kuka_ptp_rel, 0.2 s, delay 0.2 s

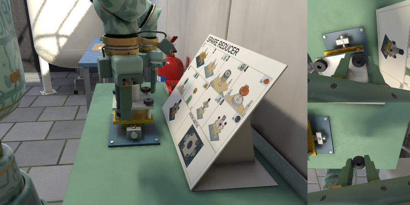R joints 109 37 -128 110 -106 69 -145, 422 -191 1013, 0 0 -100, 24 -97 0, 25. L joints 84 15 -100 78 110 -90 158, 491 55 975, 0 0 -100, 92 -40 0, 35. Torso joints 431. Base. Camera 420 -661 1225, 12 92 -38, 99 -13 2

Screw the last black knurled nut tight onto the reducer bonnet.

R: PTP_REL {A1 -0.01, A2 -0.06, A3 0.02, A4 -0.04, A5 0.02, A6 0.02, A7 0.01}
R: GRIP(0.0)
L: PTP_REL {A1 -0.06, A2 0.00, A3 0.07, A4 -0.09, A5 0.15, A6 0.02, A7 0.01}
L: GRIP(0.2)
